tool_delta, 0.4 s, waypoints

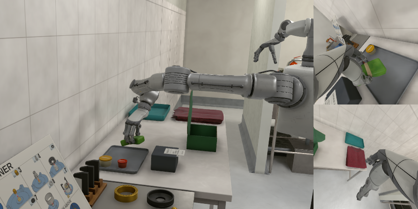R 674 181 2029, 0 100 0, -78 0 63, 104, tips 9 -10 133, 25 112 135, 7 113 135, -11 113 131. L -93 527 1490, 0 100 0, 55 0 84, 41, tips 14 -22 134, 25 -79 136, 6 -79 136, -11 -79 132. Base. Camera 626, 1 23 97, 100 -4 0

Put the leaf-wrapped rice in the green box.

R500500500500500500500 L457510473499500534497t500497500i500500500m500501500r500500500 B500500500
